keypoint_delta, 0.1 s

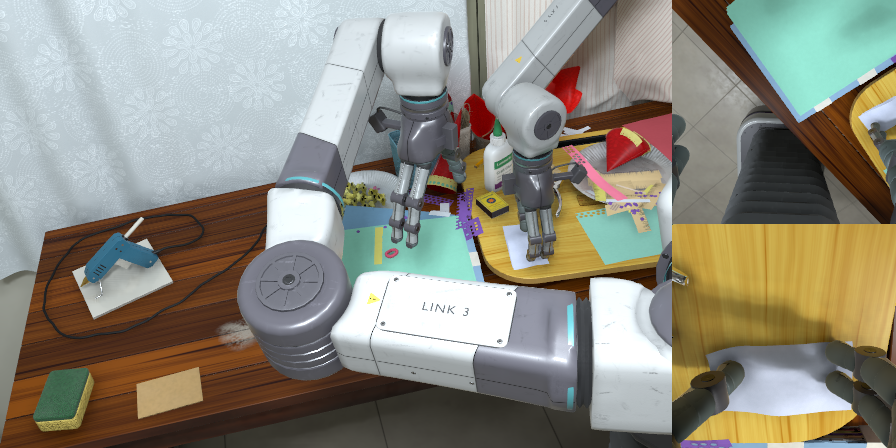R 200 867 995, 0 100 0, 10 0 -100, 55, tips 0 -36 145, 12 36 147, -12 37 147. L 37 661 851, 0 100 0, 58 0 81, 126, tips 0 75 145, 12 -74 147, -12 -74 147. Camera 917, -9 62 78, 99 14 0

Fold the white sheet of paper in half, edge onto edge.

R504491500498500495504500505t500502500i500499499m500498500 L500500500500499500500500500
